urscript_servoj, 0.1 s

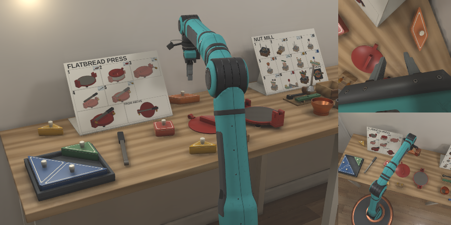R joints -27 17 72 0 92 97, 743 348 1026, 0 -1 -100, 94 35 -1, 46. Base. Camera -957 -107 1593, 88 29 -39, 30 -95 -2
servoj([-0.4733, 0.2950, 1.2518, -0.0046, 1.5976, 1.6904])
rq_move(148)
set_base([0.000, 0.000, 0.0000])

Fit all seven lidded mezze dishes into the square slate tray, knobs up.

servoj([-0.4760, 0.4356, 1.0605, 0.0002, 1.6426, 1.7019])
